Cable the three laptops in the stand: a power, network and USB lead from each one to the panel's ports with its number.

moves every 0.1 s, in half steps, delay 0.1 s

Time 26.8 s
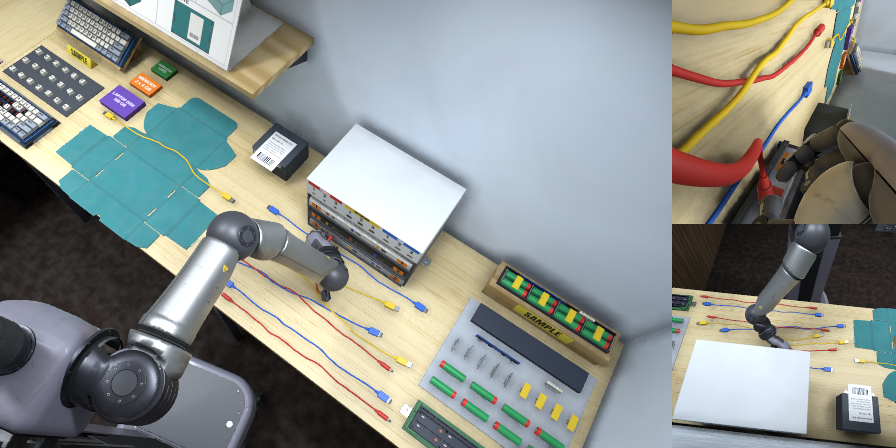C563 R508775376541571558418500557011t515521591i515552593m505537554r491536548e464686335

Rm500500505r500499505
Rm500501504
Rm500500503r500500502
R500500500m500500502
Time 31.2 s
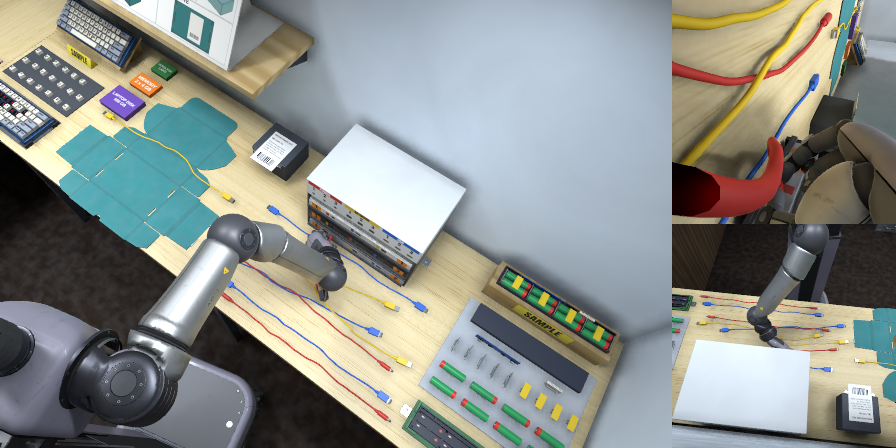C563 R509777377543571556420500561001t515529590i516547592m505537553r491537547e464687335

R509500512500494500500
R511500513500494500500
R512502516500494500500
R514504512500494500500
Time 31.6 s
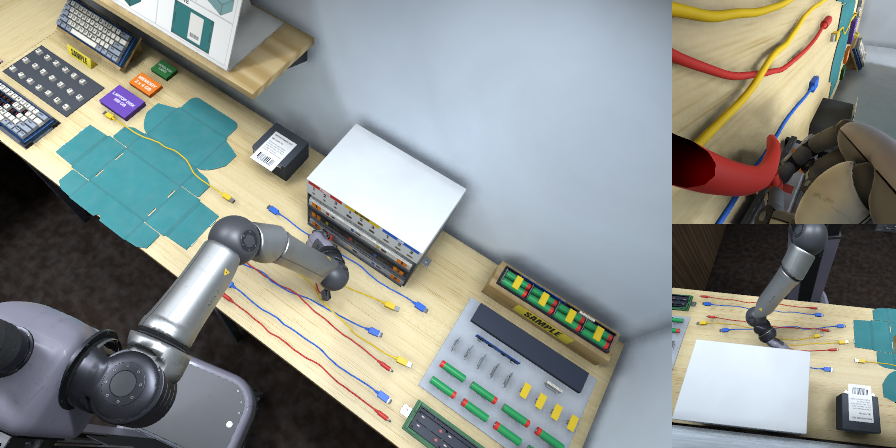C563 R509777377541571557419501558001t515529590i516547592m505537553r491537547e465688335

R513504514500492500500
hold
hold
R509508509
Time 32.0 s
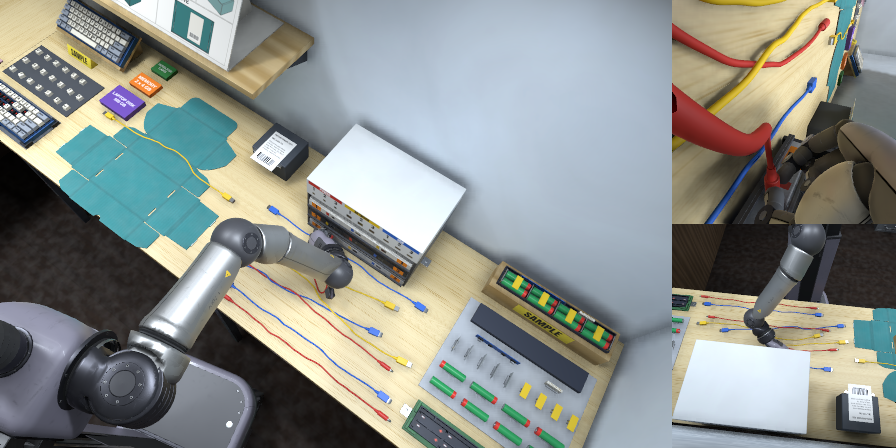C563 R510777378539571558417500555001t515529590i516547591m505537553r491537547e466689334

Ri505478482
hold
hold
hold
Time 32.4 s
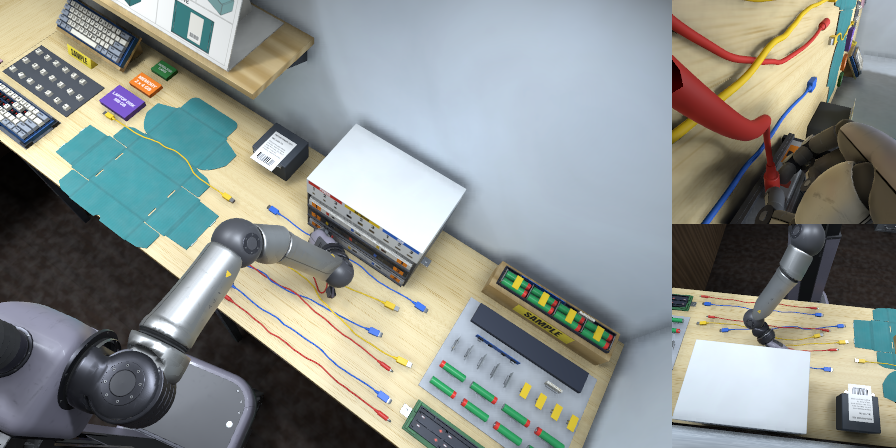C563 R510776379539571559416501555001t515529591i516547591m505537553r491537547e466689334

R500504500
R496500495t503519488i504483488
R494500494t501507497i501493497
Rt500499500i500501500
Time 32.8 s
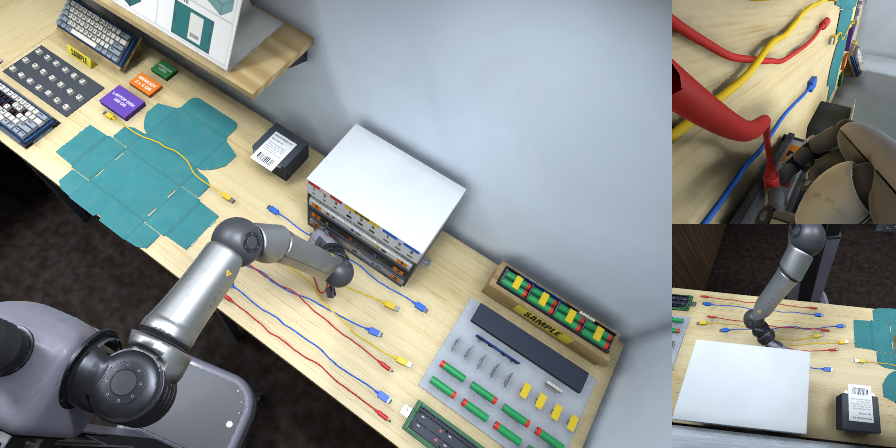C563 R510776379539571559416501555001t515529591i516547592m505537553r491537547e466688334

Rt500498500i500502500
Rt501496500i500504500
Rt500495500i499505500
Rt500494500i499508500m500499504r500499504
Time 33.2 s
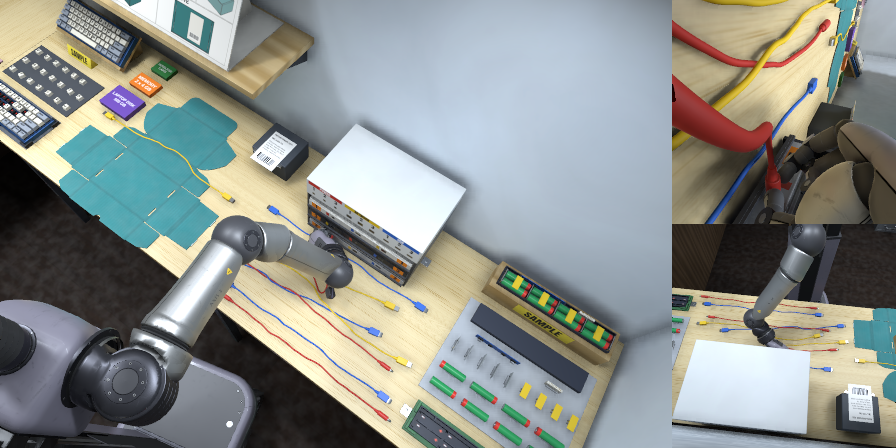C563 R510777378539571558416501555003t515527591i515549592m505537553r491537547e466688334

Rt499496500m500499506r500497505
Rm500498506r500498505
Rm500500505r500499505
R498496499m500501504
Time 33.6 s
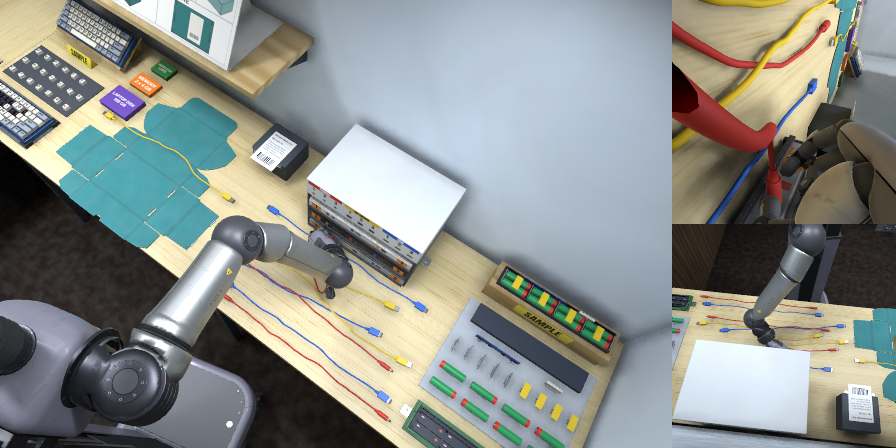C563 R510777378539571558416501555012t514522591i514556592m505536558r491534551e466688334

R496492498m500501503r500500503
R495484497t500501500
R492476493e487482507
R489468487e484478509
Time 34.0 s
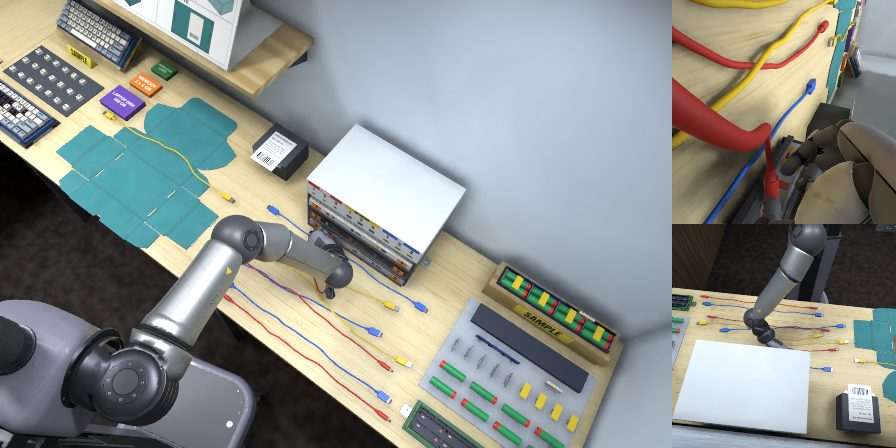C563 R510776378539571558416501555012t514522591i514556592m505537562r491534555e465687335

R485462481
R481458476
R481458476
R482460479
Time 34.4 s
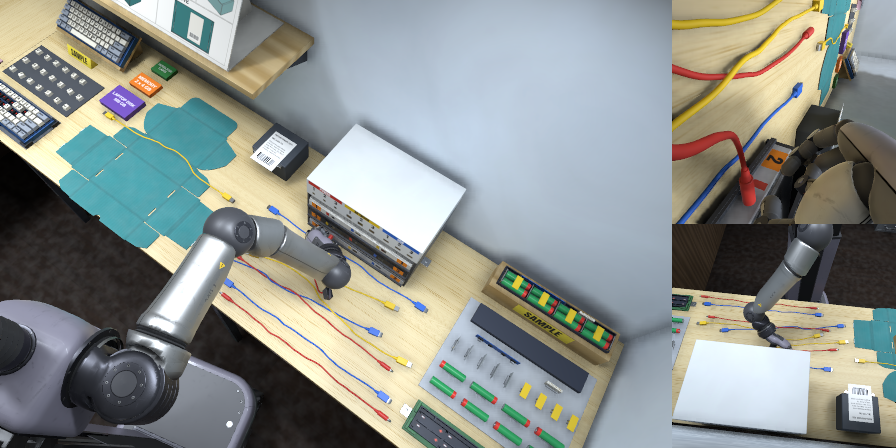C563 R508770375539571558416501555011t514523591i514556592m505537562r491534555e462683336

R487472486
hold
hold
hold
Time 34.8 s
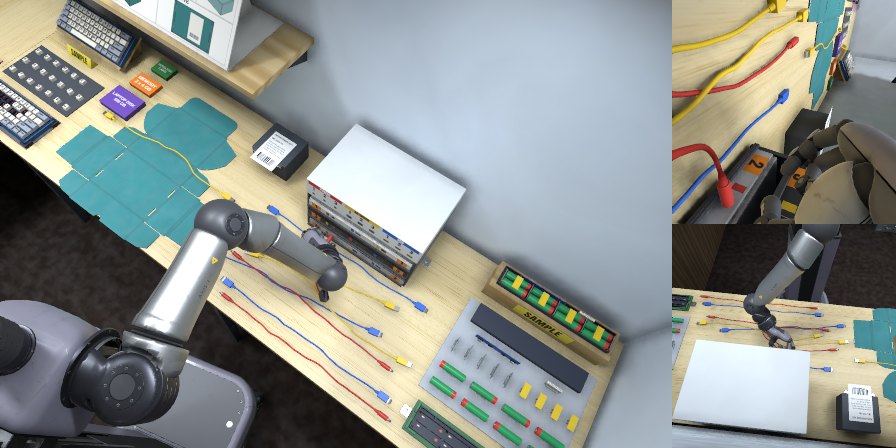C563 R506766373539571558416501555011t514523591i514556592m505537562r491534555e460678337

hold
Rt500499501i499501502
Rt501494506i499508508
Rt500483513i498520513
Rt500474512i499526510
Rt500473507i500522505
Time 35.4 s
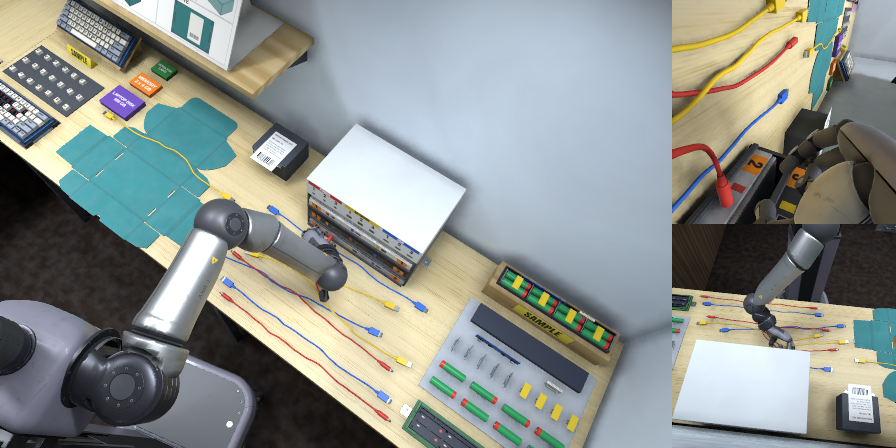C563 R506765373539571559416501555021t515517597i513565600m505537562r491534555e460678337

Rt499482501i501514500
Rt498491499
Ri500502499
hold
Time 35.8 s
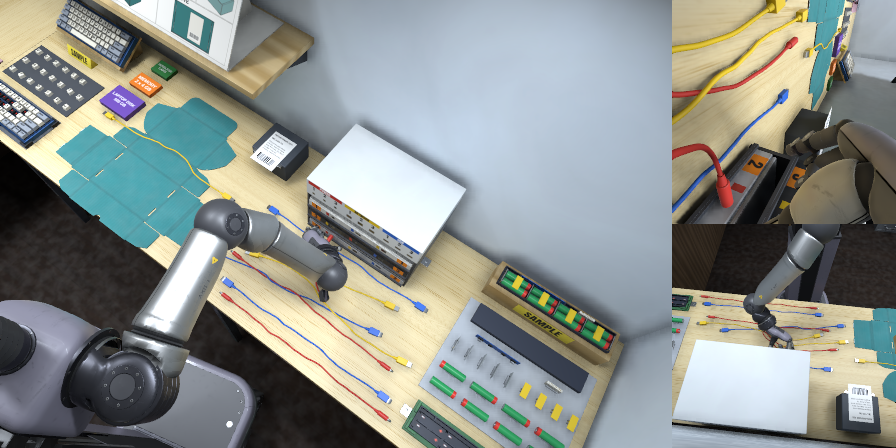C563 R506765372539571558416501555058t514491604i513588604m505537562r491534555e460678337

R503498495500506500500t500508501i500492501
R510500485499514502500t500516501i500487500
R523500474496524503500
R533502465495532504500t500511500i500494499
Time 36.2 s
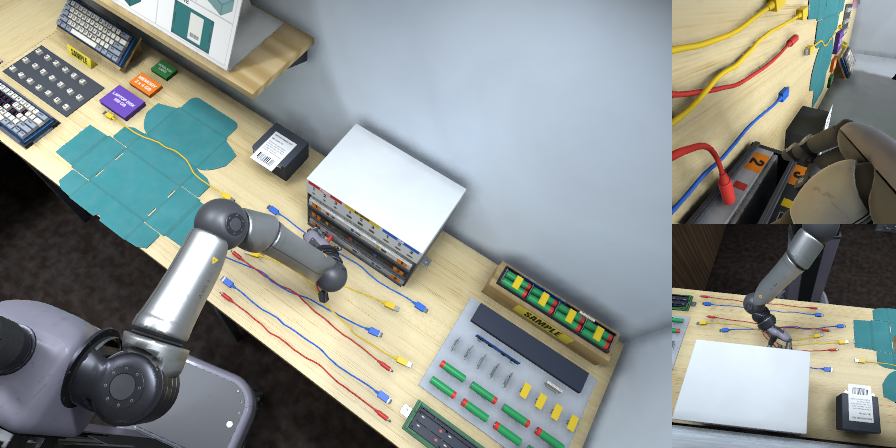C563 R507765372540571557418501557048t513497605i513579607m505537562r491534555e460677337

R540500460494540506500t500511500i500493499
R545500456494544506500t500513500i500488500
R547498455494544506500t500512500
R549498452494544506500t500503500i500495500
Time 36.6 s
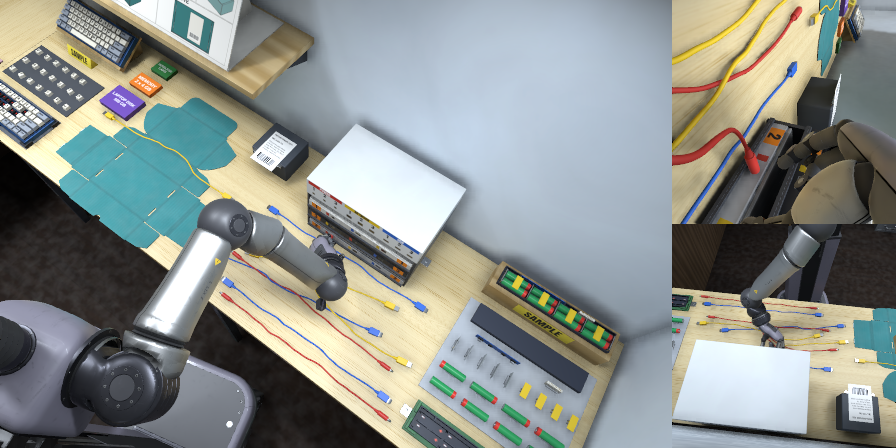C563 R512766366548574548429500571031t513510605i513570605m505537562r491534555e462676336

R551496453494544506500t501510498i501489498m500500499r500500499
R553494454494546506500t500501500i500497500m500500501r500499500
R553494454496546507500t500503500i500497500
R553496454495546509500t501513497i501487497m500500499r500500499
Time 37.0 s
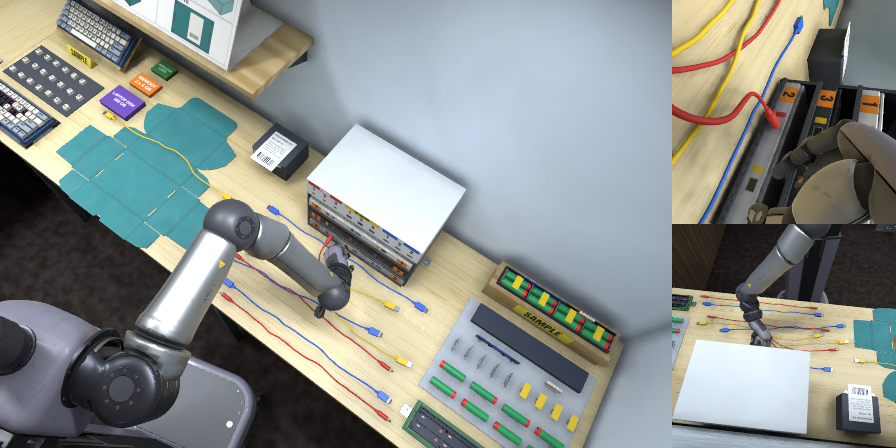C563 R521766358555577532450500586015t513520604i513558605m505537562r491534555e465673334

R550496454497546510500t499501500i499500500m499500500r500500501
R552498455498544508500t501513497i501488497m500500499r500501499
R551498457498544508500t499494502i499507502m500500501r500500501
R551500457498544508500
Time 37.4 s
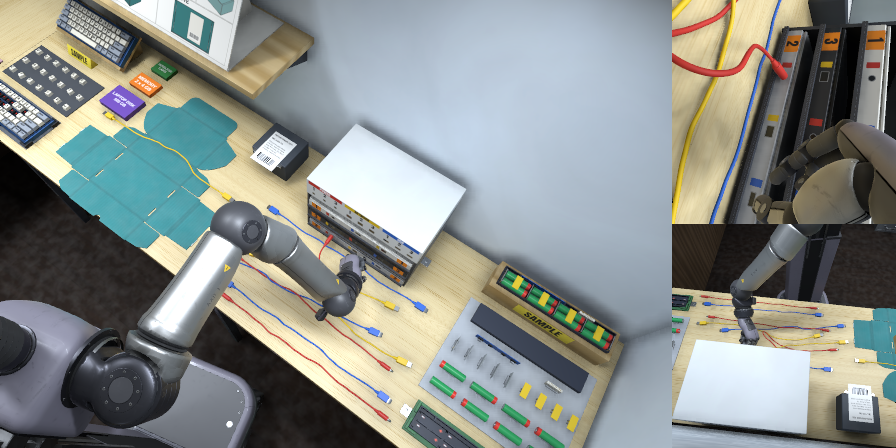C563 R532766349557581513477500597006t513526603i513552604m505536562r491534555e469671332

R548502458500546509500
R548506458500546509500t500496500
R546508461501546507500
R544512465501544507500
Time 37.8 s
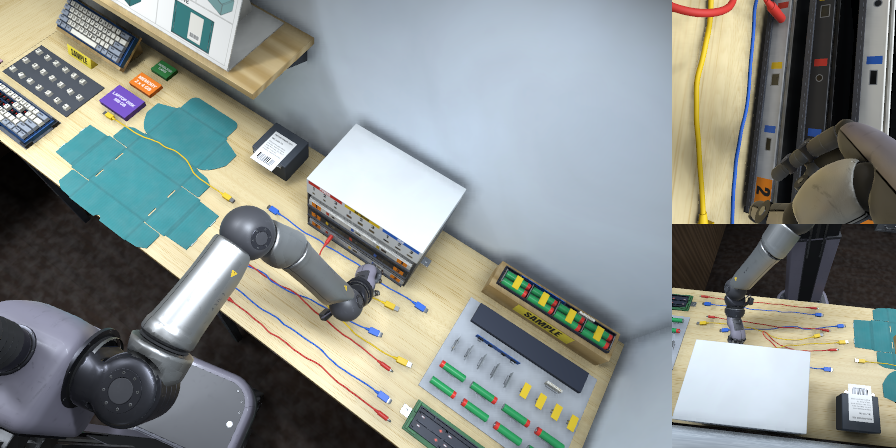C563 R540767341554584498503500600012t512522605i513557606m505537563r491534555e473671330

R539516467502544508500
R535520469502542508500
R530522475502538508500
R522520480502532505500
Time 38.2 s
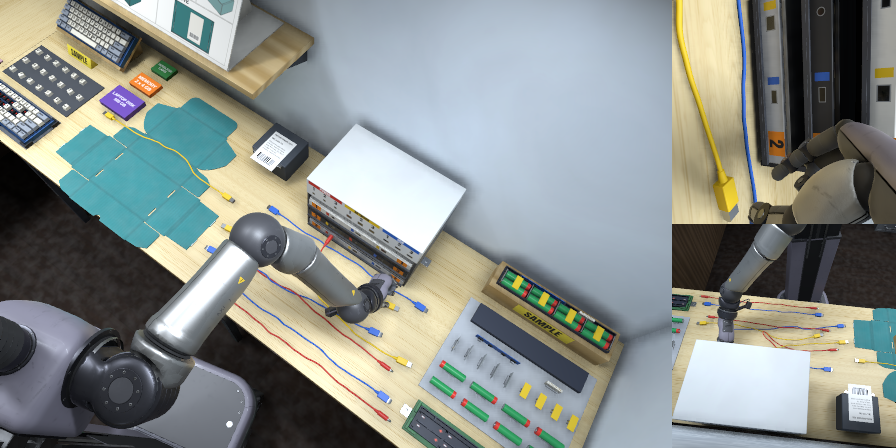C563 R547769335548587486528500596013t513521604i513557606m505537563r491534555e477672327

R514516487501522503500
R506508494502512501500
hold
hold
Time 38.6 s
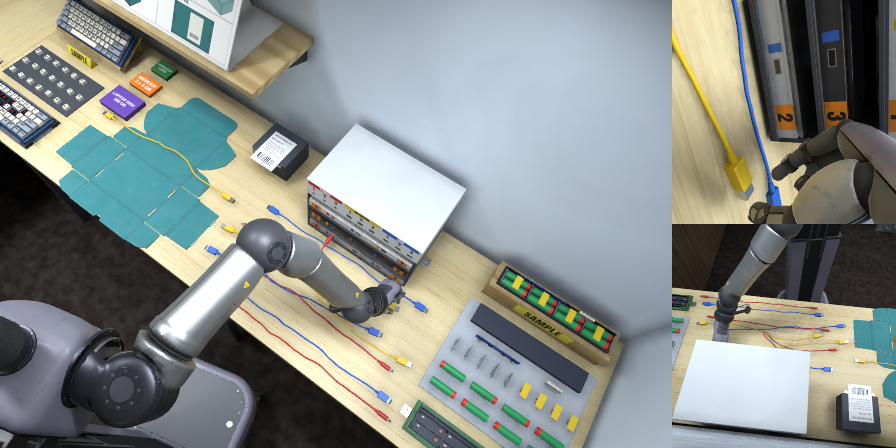C563 R551773332543588480542501591013t513521604i513557606m505537563r491534555e479674326

hold
R490506506497500494500
R480512512493498487500
R476518514493498485500
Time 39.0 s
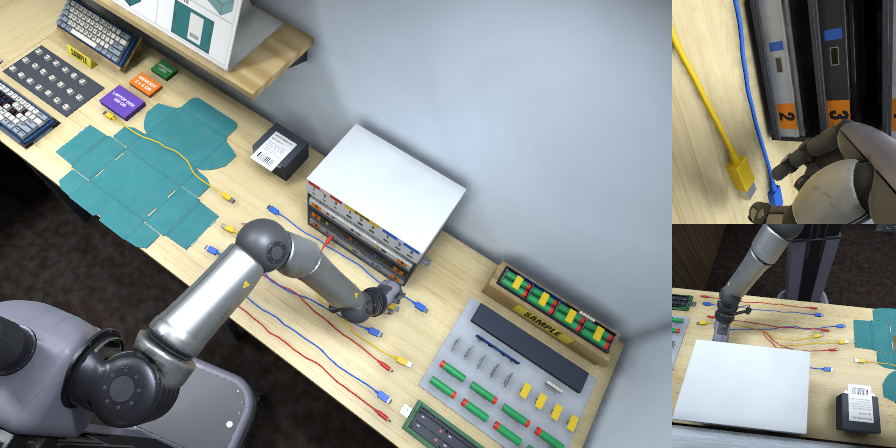C563 R550774333544587479543500590013t513521604i513557606m505537563r491534555e479675327

R479518514493498485500
R486518508
R491518504
R496520500
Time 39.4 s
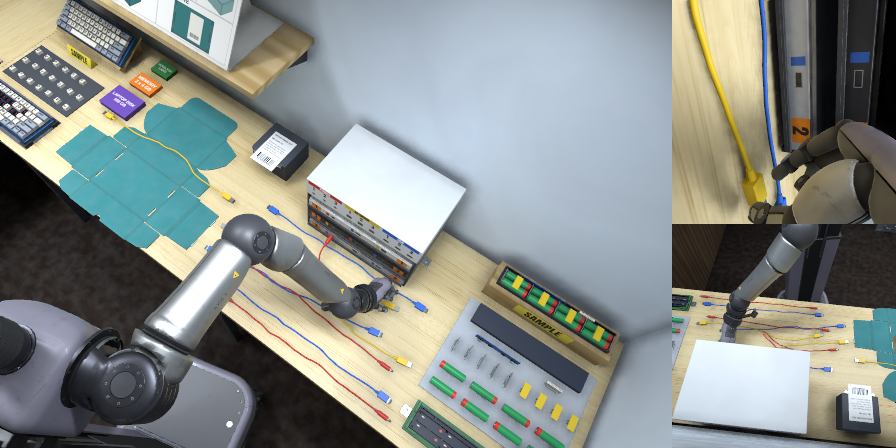C563 R547777335551583476542501591013t513521604i513557606m505537563r491534555e472681332

R496520500
hold
R498506499
hold
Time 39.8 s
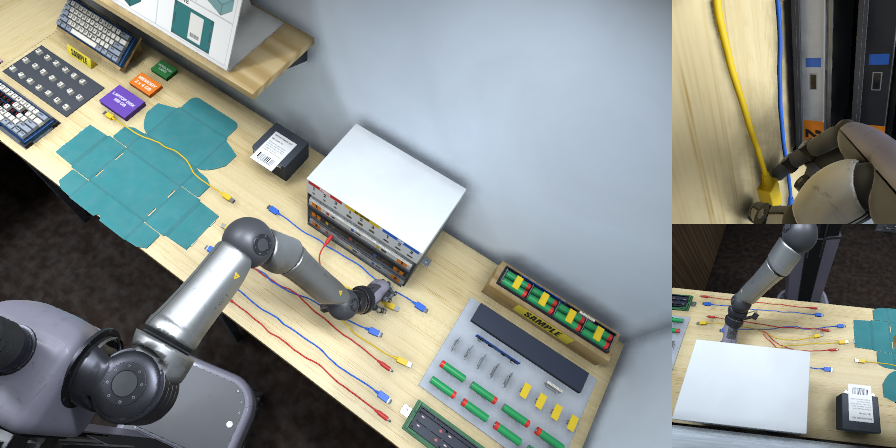C563 R547780335551583476542500591013t513521604i513557606m505537563r491534555e471684332

Ri500501500
hold
R498500499
Rt500504500i500495500
hold
Rt500504500i500494500
Rt500504500i501493499
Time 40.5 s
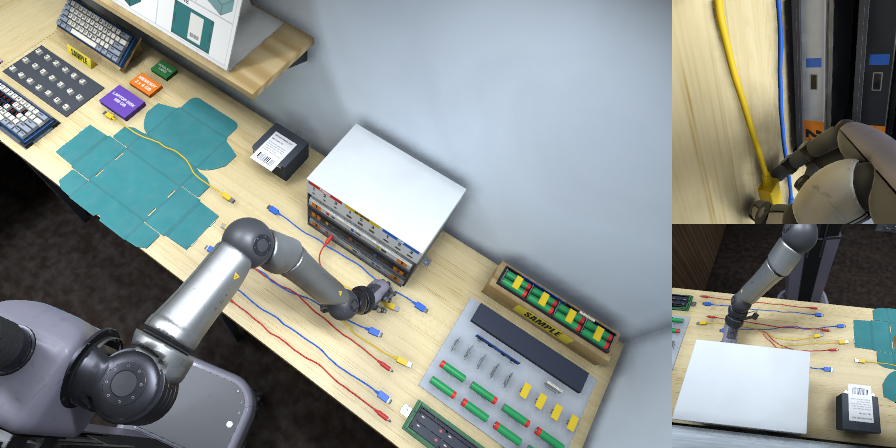C563 R547780335551583476542500591010t513523604i512556606m505537563r491534555e471685332

Ri501493499
Rt500503500i501493499
Ri500497500
Rt501507498i502492497m500500499r500500499
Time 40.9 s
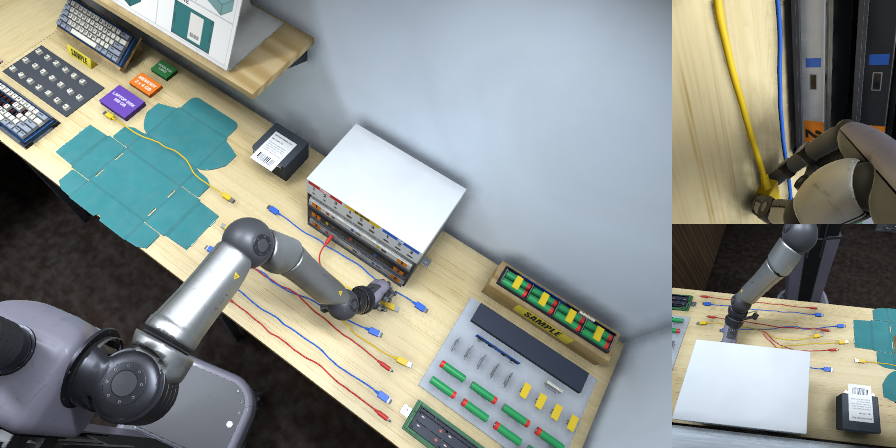C563 R547780335551583476542500591005t513526604i513551606m505537563r491534555e471685332

Rt502515495i503484494m500500497r500500497
Rt502521491i504478489
Ri504479490m500500497
Rt502520492i504478490m500500497r500500498
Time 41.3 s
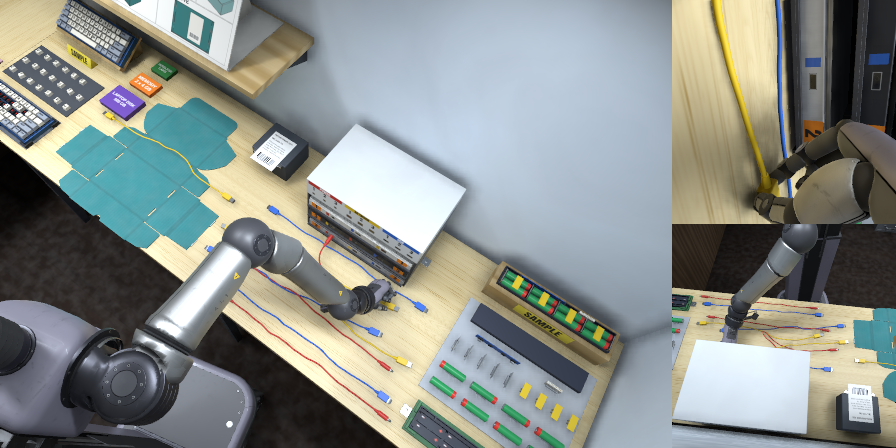C563 R547780335551583476542500591002t513529604i514550605m505537560r491534553e471685332

R496496498r500500498
R498488499m500500497r500500498
R498476499t502518494i503482493r500500498
R497464501t501511496i502489496m500500497r500500498
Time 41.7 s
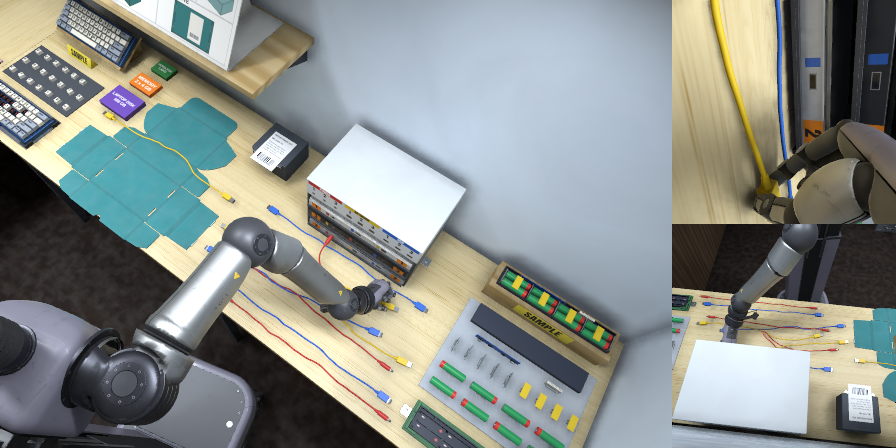C563 R547779335551583476542501591002t513528604i513549605m505537557r491534551e471684332

R494458503500494500500t501509497i501491497r500501498e494468503
R488458505500484500500m500500498r500501498
R484460509500472500500m500500498
R480462512500462500500i502490497m500501498r500501499
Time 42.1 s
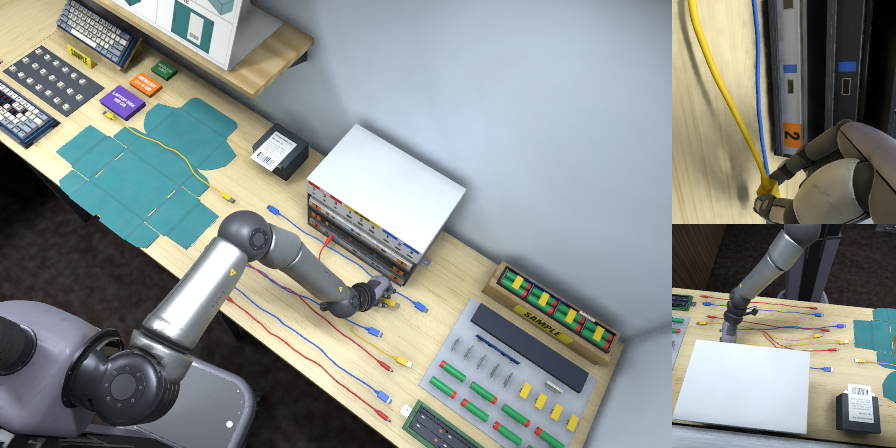C563 R546773335552583479537501593003t513528604i513550605m506537554r491535548e470679332

R473466515500456500500
R469468515500454500500
R467472518500454500500
R465474518500454500500
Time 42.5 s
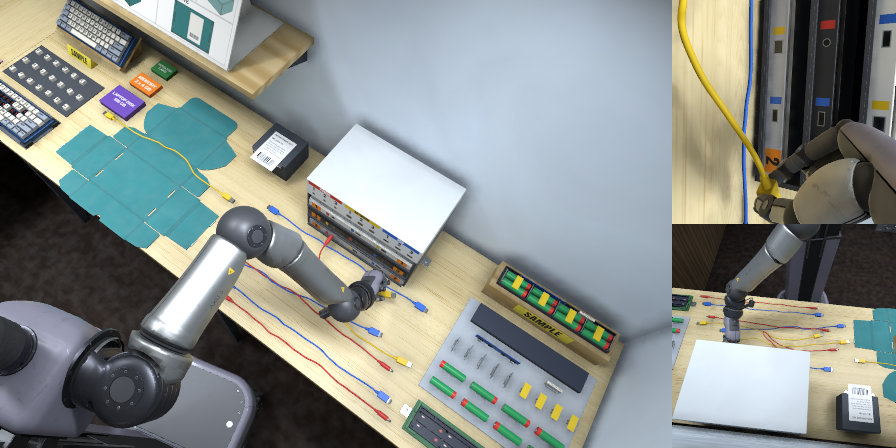C563 R542767339556583492513501599003t513528604i514550606m506538553r491535548e471674332

R467476518500452500500
R464480519502452501500
R463484521502452501500
R463486521500454500500
